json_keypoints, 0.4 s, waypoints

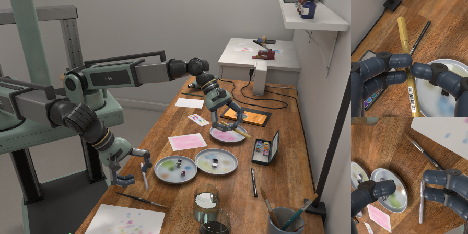R 645 176 99, 17 51 -84, -17 -82 -54, 30, tips 0 -24 130, 12 23 130, -12 23 131. L 642 520 158, 69 17 -71, -12 -93 -34, 1, tips 0 11 129, 12 -5 130, -12 -10 131. Camera 1268 -38 639, -78 42 -47, 48 88 -1
{"right": {"points": [624.8, 113.9, 200.0, 649.1, 196.3, 112.6, 640.5, 155.0, 85.6], "thumb": [0.0, -24.3, 129.7], "index": [11.5, 22.7, 130.4], "middle": [-11.5, 23.2, 130.6]}, "left": {"points": [559.5, 499.7, 242.8, 640.6, 510.4, 154.3, 643.2, 530.0, 161.5], "thumb": [0.0, 10.5, 129.5], "index": [11.5, -5.1, 129.9], "middle": [-11.5, -10.0, 131.0]}}

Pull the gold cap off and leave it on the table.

{"right": {"points": [677.1, 49.8, 194.4, 719.8, 147.0, 133.1, 713.4, 113.7, 96.3], "thumb": [0.0, -23.6, 129.7], "index": [11.5, 22.8, 130.3], "middle": [-11.5, 23.3, 130.5]}, "left": {"points": [578.8, 384.5, 231.0, 664.0, 390.1, 146.0, 668.6, 407.7, 154.2], "thumb": [0.0, 9.2, 128.3], "index": [11.5, -5.4, 130.1], "middle": [-11.5, -7.4, 129.8]}}
